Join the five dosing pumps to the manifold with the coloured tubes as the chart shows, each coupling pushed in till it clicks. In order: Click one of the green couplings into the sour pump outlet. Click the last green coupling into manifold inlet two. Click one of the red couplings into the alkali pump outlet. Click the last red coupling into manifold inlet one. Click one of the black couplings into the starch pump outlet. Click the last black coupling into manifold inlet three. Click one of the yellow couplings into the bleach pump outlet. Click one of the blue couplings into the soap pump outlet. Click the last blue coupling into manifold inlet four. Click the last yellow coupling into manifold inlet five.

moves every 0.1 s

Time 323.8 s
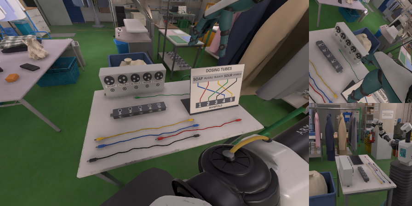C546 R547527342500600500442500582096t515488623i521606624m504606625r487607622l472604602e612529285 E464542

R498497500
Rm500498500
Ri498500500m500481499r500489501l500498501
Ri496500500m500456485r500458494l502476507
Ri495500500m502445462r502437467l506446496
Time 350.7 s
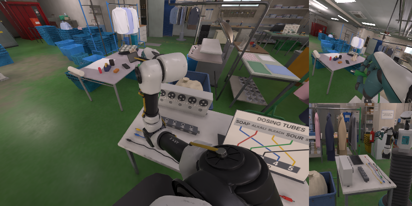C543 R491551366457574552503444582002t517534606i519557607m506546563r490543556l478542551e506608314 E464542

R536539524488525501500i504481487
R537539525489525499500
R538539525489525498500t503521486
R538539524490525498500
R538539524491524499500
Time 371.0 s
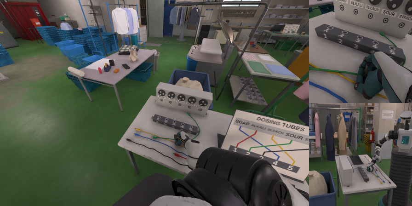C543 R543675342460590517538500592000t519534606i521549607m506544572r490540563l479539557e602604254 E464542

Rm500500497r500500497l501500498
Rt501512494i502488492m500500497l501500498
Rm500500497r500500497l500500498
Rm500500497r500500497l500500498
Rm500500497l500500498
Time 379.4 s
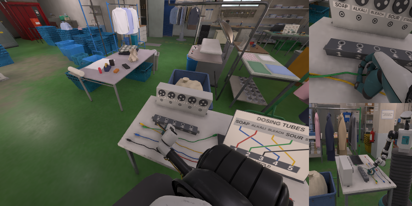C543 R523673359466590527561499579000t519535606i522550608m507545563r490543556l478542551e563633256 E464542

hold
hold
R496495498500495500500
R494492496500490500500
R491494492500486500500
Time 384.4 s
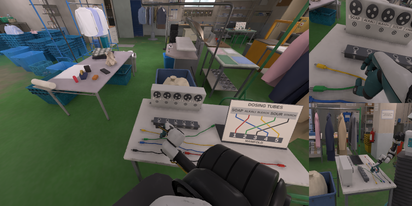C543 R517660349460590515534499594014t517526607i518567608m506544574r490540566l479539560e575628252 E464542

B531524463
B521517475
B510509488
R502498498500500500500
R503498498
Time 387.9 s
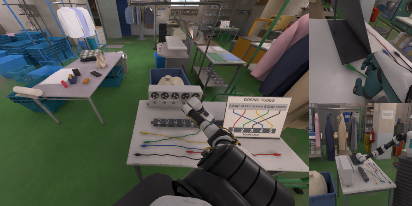C543 R610663378532591527565499424014t517526607i518567608m506544574r490540566l479539560e578609304 E464542

R519510500505512499500
R507513499
R500509499501501499500
hold
hold
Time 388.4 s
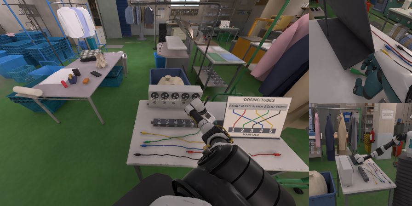C543 R616668378536589527556502417014t517526607i518567608m506544574r490540566l479539560e573609307 E464542

hold
hold
hold
R499497497
hold
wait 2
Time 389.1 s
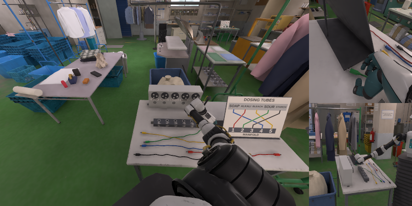C543 R616668377536589527557502418014t517526607i518567608m506544574r490540566l479539560e574609307 E464542

R509503500
R518509501
R514513500500500501500
R506513499
R500510498
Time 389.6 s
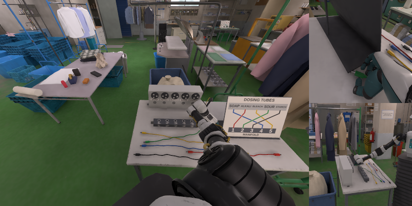C543 R621674378535590527556503418014t517526607i518567608m506544574r490540566l479539560e570609310 E464542

R498506498
R499502498
hold
hold
Rt500505500i500496501
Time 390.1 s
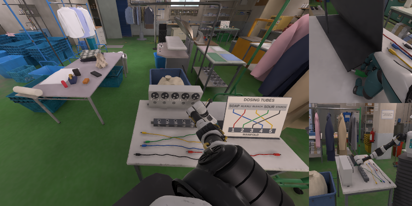C543 R622675378536589527557503418014t517526607i518567607m506544574r490540566l479539560e568609312 E464542

hold
Ri500496501
Rt500502500i500495501
Rt500502500i500495500
R498501499t500502500i500495500
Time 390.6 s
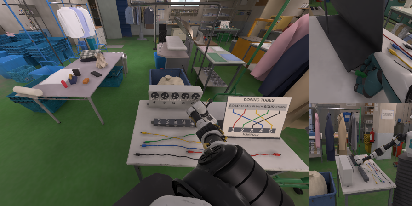C543 R622675378536589527557502418006t517531607i518561608m506544574r490540566l479539560e568609312 E464542

Ri501495500
Rt501505497i501494497m500500499r500500499l500500499
Rt502514492i503486492m500500497r500500497l500500497
Rt503522486i504481486l501500497
R498499498t502521488i504482488m500500497r500500497
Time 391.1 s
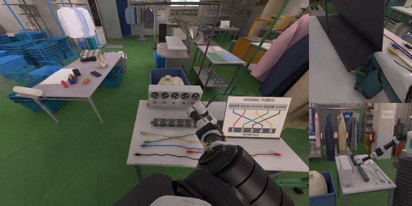C543 R622676378536589527557503418002t518534605i519557606m506544571r490540563l479539557e567609312 E464542

R498495498t502522487i504481489m500500497r500500497l501501497
R499490498t502521488m500500497
R500483498t502518490i503483491m500500497r500500497
R499479498t502514492i503487493m500500497r500500497l500500498
R499474498t501509495i501491496m500500497l500500498
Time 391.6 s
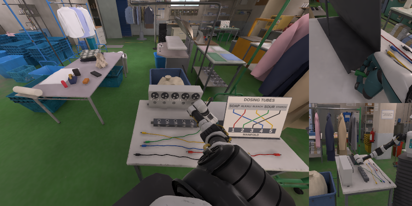C543 R621671378536589527557503418002t518534606i518557607m506544566r490540559l479540554e573608309 E464542

R499471499m500500497r500501497l500500498
R499479498t501512493i502489495m500500497l500501498
Rm500501498
Rt502510494i502491495r499501499
Rt502510494l500501499
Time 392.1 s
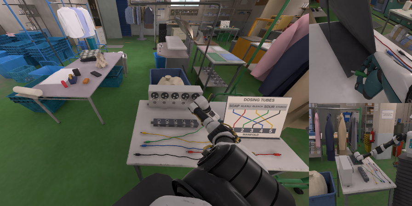C543 R621663378536589527557503418002t517534606i518557607m506545563r490541556l479541551e579605307 E464542

R499498499i502491496r500502499
hold
hold
hold
R490491504497493501500
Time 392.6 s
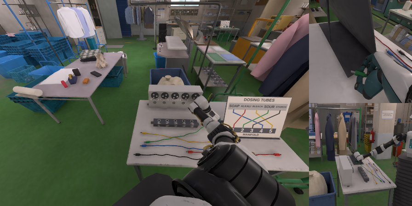C543 R621663378535589527557503418003t518534606i520558607m506545563r490543556l478542550e579605307 E464542

R480483509493486502500
R472477512491480503500
R466475514490477504500
R461475514491474504500
R458478514493473505500r499500500
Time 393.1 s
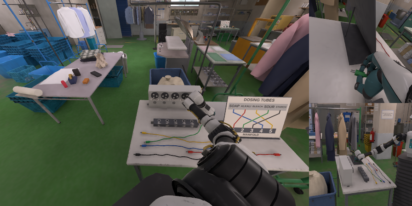C543 R606653385521595524582496444003t518534606i520558607m506545563r490543556l478542550e580605307 E464542

R453486514498473504500t502511494i501490495
R448496513503475505500t502514492i501488493
R445509511508478506500t502511494i501490495
R447516510511482507500t502514492i502488494
R454518509512487507500t502511494i502491496
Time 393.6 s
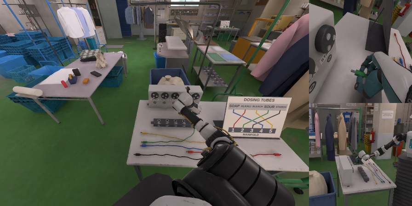C543 R579654392500594535598507483002t518534606i520557607m506545563r490543556l478542550e576612302 E464542

R464515509511491506500t502514492i501488494
R478508512507495504500t503516490i499487492
R491503515503498502500t503518489i499485491
R498500511t503514492i498488494r500501499
Rt503510495i500492496m500501499
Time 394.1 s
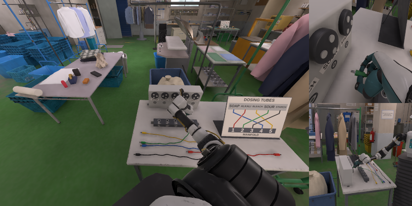C543 R568658399491589544599514493002t517534606i520557607m506545563r490543556l478542550e568617301 E464542

hold
Rt503510494
Rm500499501
R499498501
R500498510498500500500
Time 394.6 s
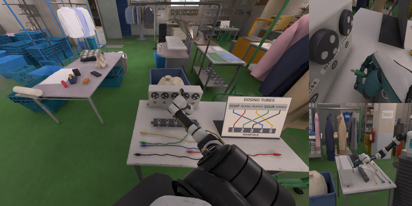C543 R568658400491589544599514493002t519534606i519558607m506545562r490543555l478542550e568617302 E464542

R501498518496500500500
R501498520
R500499518499500500500t501511494i501491496r500500501
R500498516
R500497514
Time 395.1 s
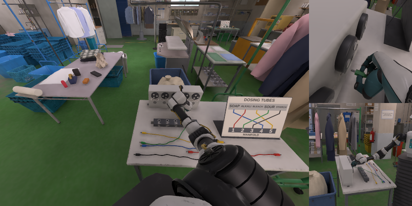C543 R569658409490591541599514492002t519534606i518558607m506545563r490543556l478542550e559614311 E464542

R500498510
R499498507t501510494
R499498504
R499497503t502511494
R499497502500500500500t502513493i502488494
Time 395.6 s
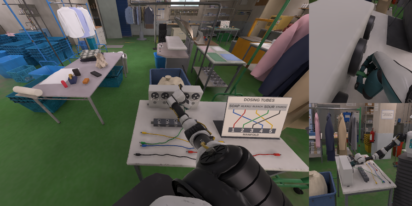C543 R569658413491591541599514492002t518534606i518558607m506545563r490543556l478542550e555612315 E464542

Rt503516491i503486492
Rt503518489i503484491
Rt504520487i504483489
Rt504522486i504481488
R498497503500501500500
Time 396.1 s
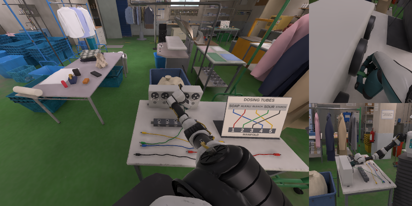C543 R569658414490591540599514492002t518534606i519558607m506545563r490543556l478542550e554612315 E464542

R497497505500503500500
R497496506500503500500
R496496506500503500500
R496496507
R496496507501502500500
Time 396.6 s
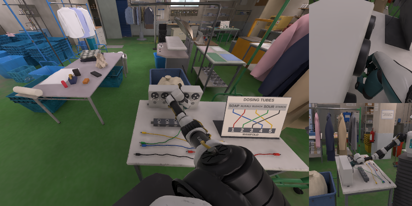C543 R568658415493591540598513487001t517535605i518558607m506545563r490543556l478542550e550610318 E464542

hold
hold
R497496507
R497494508t504520487i505480486
R496493508
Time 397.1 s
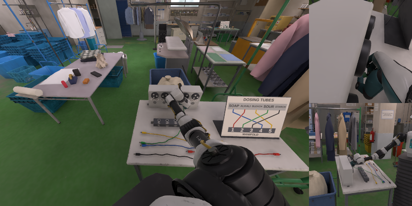C543 R568658416493591540598514485001t516536605i518558607m506545563r490543556l478542550e549610319 E464542

R494494507
R492495507
R492496508
R494498508
R497498507
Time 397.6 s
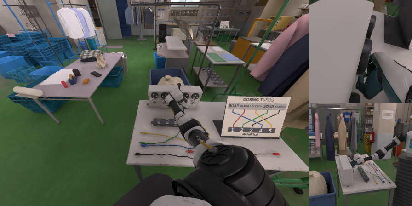C543 R567659416494591540598513485000t516537604i518559607m506545563r490543556l478542550e547610320 E464542

R500497507
R501496507
R500494507500499500500
R498494507
R495495507
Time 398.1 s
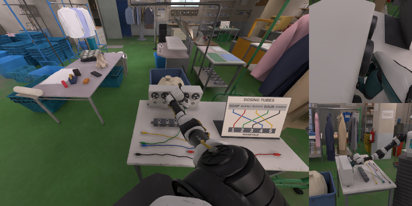C543 R568659416493592540598514485000t515537604i518559607m506545563r490543556l478542550e548609320 E464542

hold
hold
hold
R496493508
R496492508
R498493508
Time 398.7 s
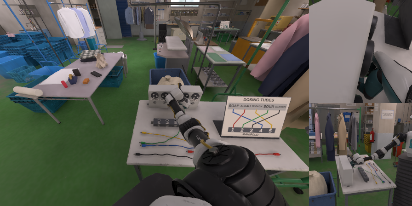C543 R568658416493592539598514485000t515537604i518559607m506545563r490543556l478542550e547609320 E464542

R500495508
R499496508
R496498506
R493497506
R491496507
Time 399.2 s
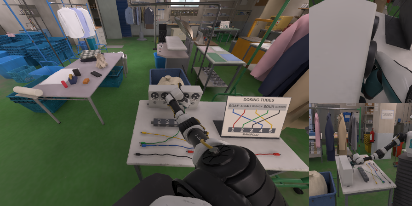C543 R568659418494591540598513485000t515537604i518559607m506545563r490543556l478542550e547608321 E464542

R490494507
R490493507
R493493508
R496494508
hold
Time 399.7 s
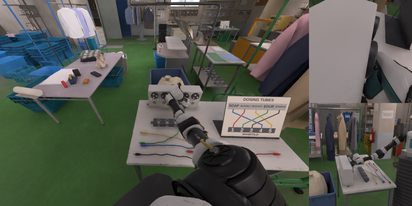C543 R568659418493592540598513485000t514538604i518560607m506545563r490543556l478542550e546608322 E464542

hold
R498498501
R498497500
R498497499
R499497498
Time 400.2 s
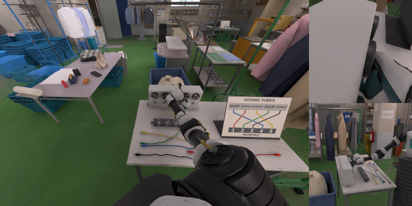C543 R568659416493591540598514486000t516537604i518559607m506545563r490543556l478542550e548609319 E464542

hold
hold
Rt503514493i503483491
Rt501505498i501494498
Rt500499500i500501500
R499498499t500497500i499503500
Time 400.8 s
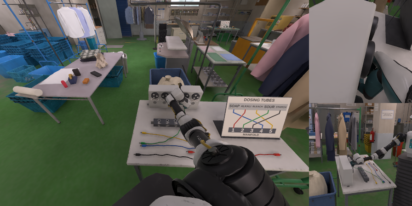C543 R568658416493591540598514486002t516535605i518561608m506545563r490543556l478542550e549609319 E464542

Rt500495500i499504499
Rt501491502i499507500m500499505r500498503l501498502
Ri499507500m500498507r500499503l500498505
Rt501496501i499503500m500499509r500498506l500499504
Rt501499500m500500506r500499503l500499506
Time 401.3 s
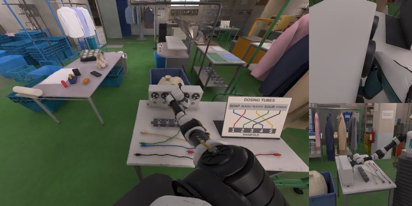C543 R568659416493591540598514486014t516526606i517568607m506543571r490541561l478540555e549609319 E464542

Ri500499500m500501504r500500502
Rm500500503r500500502l501500504
Rm500501503l501500502
R500498498r500500502
R500493496m500501503r500500502
R501487492
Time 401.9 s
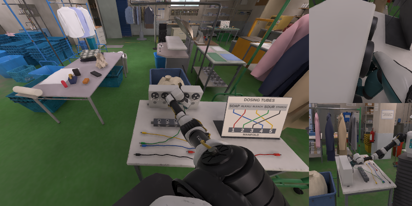C543 R569658415493591540598514486014t517526606i517568608m506544575r490541564l479539560e550610318 E464542

R502475488m500499500
R502463484m500500499r500499501
R502455483
R501455484
R500470489
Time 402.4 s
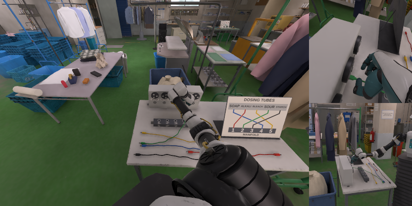C543 R569640409493591541598514486014t517526606i517568608m506544575r490540566l479539560e562610314 E464542

hold
R499497499
R499498500
B500501501
B501508511
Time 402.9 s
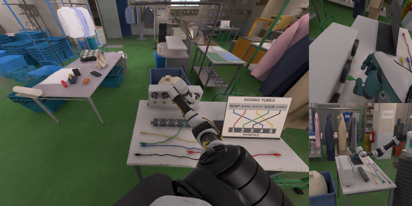C543 R569638408493591540598514486014t517526606i517568608m506544575r490540566l479539560e563609314 E464542

B502520528
B502529540
B502530541
B502523531
B501511515
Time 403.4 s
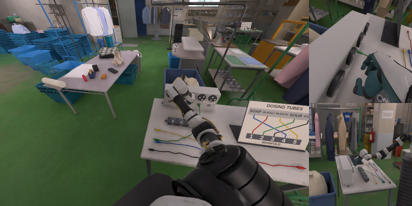C543 R570636408494591541598513486014t517526606i517568608m506544575r490540566l479539560e566609315 E464542

hold
hold
hold
hold
hold
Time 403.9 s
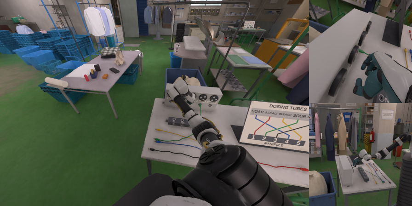C543 R569638408493591540598514486014t517526606i517568608m506544575r490540566l479539560e562609314 E464542

hold
hold
hold
hold
hold
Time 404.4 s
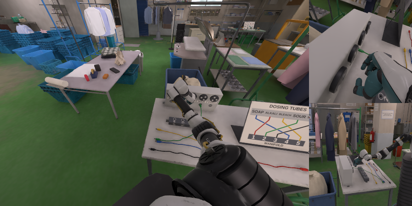C543 R569638408493591540598514486014t517526606i517568608m506544575r490540566l479539560e563609314 E464542

E490501
E464503
E432506
E408508
E401508
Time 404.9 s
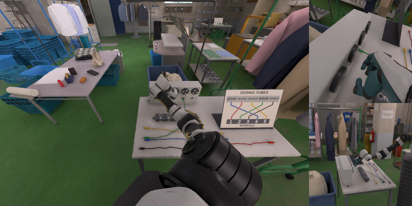C544 R526637419484591538599514509014t517526606i517568608m506544575r490540566l479539560e542608326 E451543

E414507
E444505
hold
hold
hold
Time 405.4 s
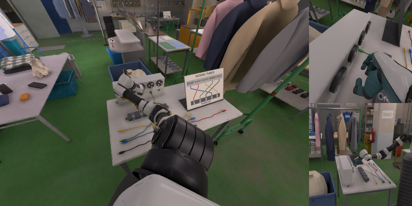C545 R468637417473591531591514538014t517526606i517568608m506544575r490540566l479539560e511608334 E433545

hold
hold
hold
R497502488500495498500t500502500i500499500
R493507477501489496500t501505498i501495498m500500499r500500499l500500499
R490512465502483494500t500503500i500497500r500500501l500501500
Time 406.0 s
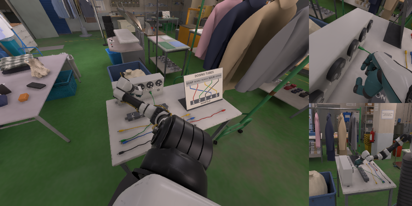C545 R466639411474592529587510548010t518529605i518565607m506544574r490540565l479539559e513610331 E433545

R489513458502479494500t500507498i501494498m500500498r500500499l500500499
R489515453501476495500t500499501i500500501m500500501r500500501l500500501
R490515451501475496500t501503499i501495499m500500499r500500499l500500499
R490515450501475497500t500497501i499502501m500500501r500500501l500500501
R491514449501475498500
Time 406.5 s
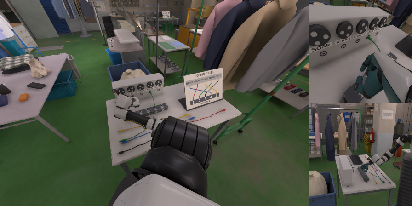C545 R460648386471594519558501581007t518531605i518562607m506544573r490540566l478539559e526621319 E433545

R492513449501474499500
R493513449500474500500
R494512449499474502500
R495512448499474503500
R495511449499474503500
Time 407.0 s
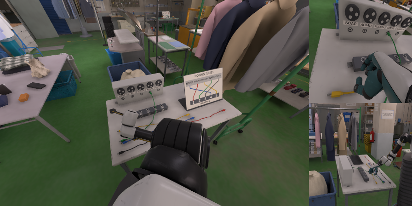C545 R456655359464593504515502599009t518530606i518564607m506544574r490540566l478539560e541626302 E433545

R496510450499474504500
R497511450498475505500
R498512452498477505500
R498513458499480505500
R499514468499484505500
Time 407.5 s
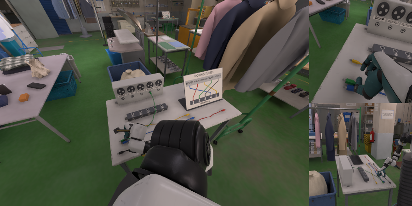C545 R455661334459590486473502596009t517530606i518564607m506544574r490540566l478539560e554626284 E433545

R499516482499490503500
R499517493
R498511498
R498504499
hold
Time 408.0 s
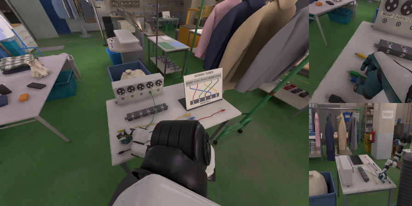C545 R455667331458589483468502595009t517530606i518564607m506544574r490540566l478539560e555626279 E433545

hold
hold
hold
R498500500
hold
R498500500
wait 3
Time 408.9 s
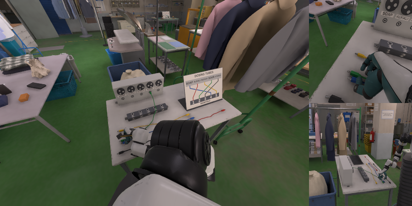C545 R454667331458589483468502595009t517530606i518564607m506544574r490540566l478539560e555626280 E433545

R489502503
R480505505
R483507504
R493508502
R498506504
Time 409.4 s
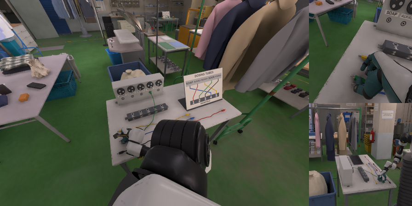C545 R449670333458589483468503595009t517530606i518564607m506544574r490540566l478539560e549629279 E433545

R498503507
R496502510
R495502512
R495503510
R496505508t499499501
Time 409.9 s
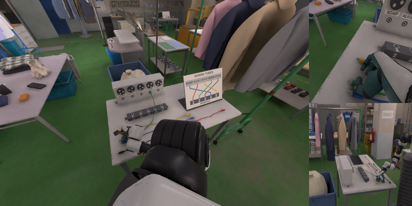C545 R447672338458589483468503595009t518530606i518564607m506544574r490540566l478539560e547629285 E433545

R497506505
R498509502
R499509500t498500501
hold
Rt496499502
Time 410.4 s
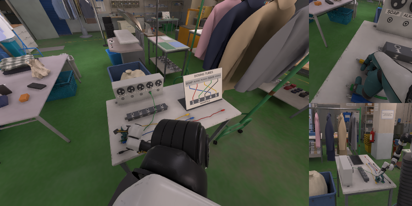C545 R446672340457589482467503594010t520529606i518564607m506544574r490540566l478539560e546629287 E433545

hold
R500508499t495499501
hold
Rt494500501
hold
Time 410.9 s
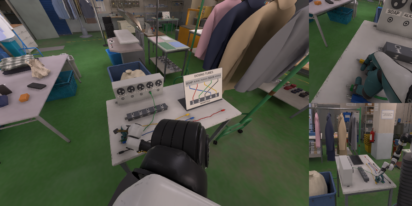C545 R446672340458589482467503594010t519529606i518564607m506544574r490540566l478539560e546629288 E433545

Rt494500501
hold
R501507499t494500501
R501496499
R501483499t494500501
